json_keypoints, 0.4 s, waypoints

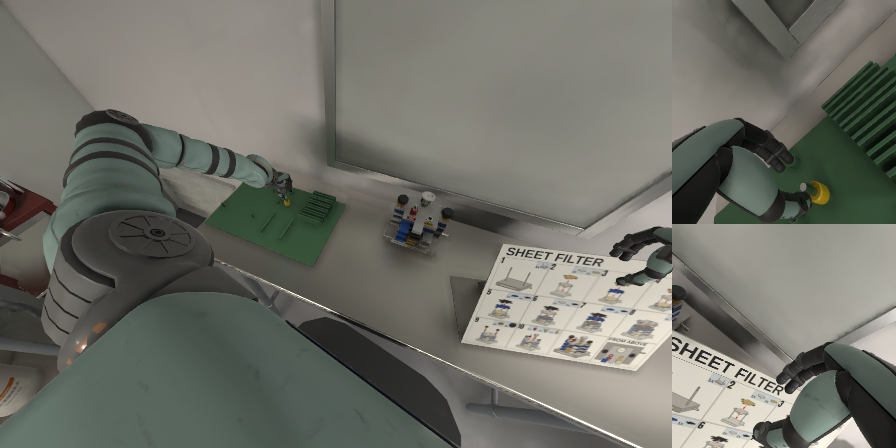R 444 -268 336, 0 -1 -100, 100 1 0, 43, tips 12 12 104, 18 67 105, 3 67 106. L 441 504 83, 0 0 -100, -97 -26 0, 32, tips 13 -17 104, 18 -61 105, 4 -62 105. Base. Head 33 54. Camera 55 40 673, 50 32 -81, 54 -84 0
{"right": {"points": [443.9, -267.3, 456.5, 412.5, -268.3, 336.5, 475.2, -267.8, 336.5], "thumb": [12.4, 11.5, 104.2], "index": [17.7, 66.8, 104.9], "middle": [3.1, 66.8, 105.6]}, "left": {"points": [440.4, 503.8, 203.5, 415.6, 497.4, 83.4, 465.7, 511.0, 83.6], "thumb": [12.5, -17.1, 104.1], "index": [17.8, -61.5, 105.2], "middle": [3.5, -61.9, 104.8]}, "base": [0.0, 0.0, 0.000], "head": [0.568, 0.934]}

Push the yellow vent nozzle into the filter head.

{"right": {"points": [443.8, -267.2, 456.4, 412.5, -268.3, 336.4, 475.1, -267.8, 336.4], "thumb": [12.6, 11.2, 104.2], "middle": [2.6, 67.4, 105.5]}, "left": {"points": [438.4, 504.8, 157.3, 413.0, 497.9, 37.3, 463.5, 511.7, 37.2], "thumb": [12.7, -17.0, 104.1], "index": [17.7, -61.2, 105.0], "middle": [3.5, -61.6, 104.6]}, "head": [0.567, 0.934]}
